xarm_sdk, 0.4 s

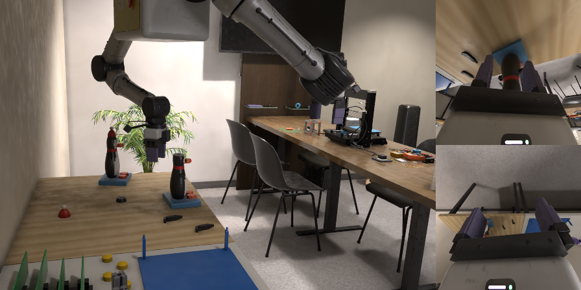R 536 -103 1136, 0 0 -100, 0 -100 0, 94. L 67 211 969, 1 0 -100, 67 74 0, 53. Base. Camera -377 -1110 1323, 45 87 -22, 89 -45 4
right.set_servo_cartesian([536.2, -103.5, 1135.7, 180.0, 0.0, 0.0])
right.set_gripper_position(850)
left.set_servo_cartesian([67.0, 211.2, 968.9, 179.9, 0.3, 137.7])
left.set_gripper_position(480)
base.move(0.0, 0.0, 0.0)

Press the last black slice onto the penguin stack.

right.set_servo_cartesian([536.1, -103.5, 1135.5, 180.0, 0.0, 0.0])
left.set_servo_cartesian([-2.3, 245.0, 902.7, 179.9, 0.1, 98.8])
left.set_gripper_position(194)
base.move(-0.1, -0.1, 0.0)
